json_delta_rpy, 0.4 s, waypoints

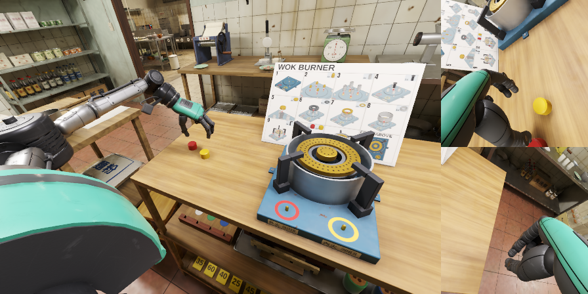R 547 -297 179, -1 1 -100, 100 0 -1, 0, tips 15 38 124, 16 55 126, 6 44 74, -10 40 66, -21 39 60. L 477 542 96, 14 9 -99, -54 84 -1, 66, tips 15 -6 124, 24 -87 125, 6 -87 125, -10 -41 66, -21 -39 59. Base. Head 43 30. Camera 134 62 446, 55 60 -58, 68 -73 -10

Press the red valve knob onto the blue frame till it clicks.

{"right": {"position": {"x": 0.9, "y": 0.4, "z": -0.1}, "thumb": {"thumb_x": -0.1, "thumb_y": 0.1, "thumb_z": 0.0}, "index": {"index_x": -0.1, "index_y": -0.1, "index_z": 0.0}, "middle": {"middle_x": 0.0, "middle_y": 0.0, "middle_z": 0.7}, "ring": {"ring_x": 0.0, "ring_y": 0.1, "ring_z": 0.5}, "little": {"little_x": 0.0, "little_y": 0.1, "little_z": 0.5}}, "left": {"position": {"x": -0.5, "y": 62.3, "z": -34.0}, "rotation": {"roll": 1.1, "pitch": -1.7, "yaw": 12.5}, "thumb": {"thumb_x": 0.1, "thumb_y": -0.1, "thumb_z": 0.0}, "index": {"index_x": 0.0, "index_y": -1.0, "index_z": 0.0}, "middle": {"middle_x": 0.0, "middle_y": -0.2, "middle_z": 0.0}, "little": {"little_x": 0.6, "little_y": 0.0, "little_z": 0.1}}, "base": {"forward": -0.1, "left": 0.4, "turn_left": 0.0}}
